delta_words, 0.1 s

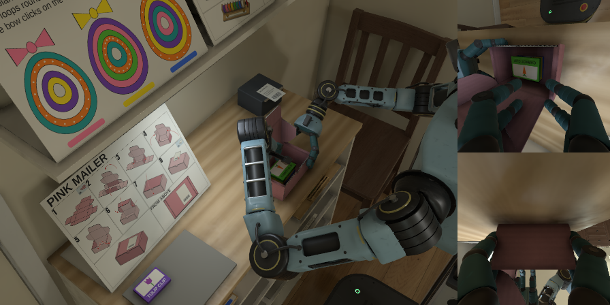R 195 1030 950, -47 57 -67, 82 0 -57, 101, tips 19 -59 132, 19 58 133, -19 59 132, -19 -61 132. L 103 959 859, 22 91 36, -52 42 -74, 35, tips 19 26 131, 19 -26 131, -19 -26 131, -19 25 131. Base. Camera 1066, 0 73 68, 100 1 0

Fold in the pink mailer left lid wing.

R down 3 near 1 tipaway 0 close 14t500536502i501445497m501459501r500535504 L right 24 up 12 near 23 tipnear 2 close 22t500489497i500517495m500517495r500483495 B500500500
